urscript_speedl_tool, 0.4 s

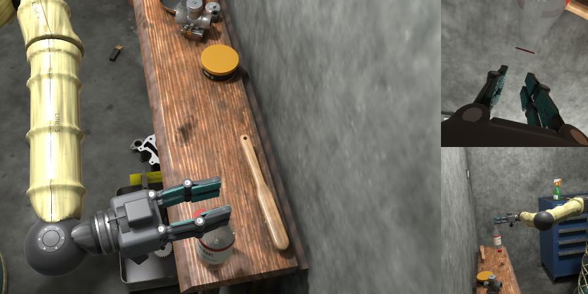R 28 639 299, 95 1 31, -31 -1 95, 37. Camera 1550, 5 85 53, 100 -6 0

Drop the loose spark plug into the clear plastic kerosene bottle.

speedl(in_tool([-0.065, 0.001, -0.166, 0.00, 0.00, 0.00]), a=5)
rq_move(171)
